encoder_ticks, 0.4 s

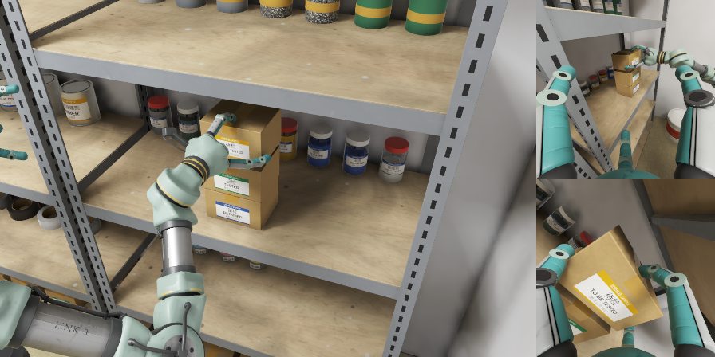R joints 23 50 -10 115 22 -49 116, 632 -400 258, 100 -3 0, -2 -87 50, 124, tips 0 -83 144, 21 17 148, -83 56 135. L joints 39 30 -27 144 -148 69 -65, 435 5 303, 51 -86 -7, -76 -49 42, 142, tips 0 82 147, 71 -41 147, -71 -41 147. Torso joints 469. Camera -149 -773 780, 75 27 -60, 34 -94 0
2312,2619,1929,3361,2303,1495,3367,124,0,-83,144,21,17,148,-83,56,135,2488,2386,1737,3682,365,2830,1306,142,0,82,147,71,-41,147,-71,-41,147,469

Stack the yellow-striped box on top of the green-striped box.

2302,2608,1934,3361,2289,1501,3368,109,2,-56,150,-14,-3,125,-43,33,151,2488,2386,1737,3683,364,2830,1306,142,0,82,147,71,-41,147,-71,-41,147,470
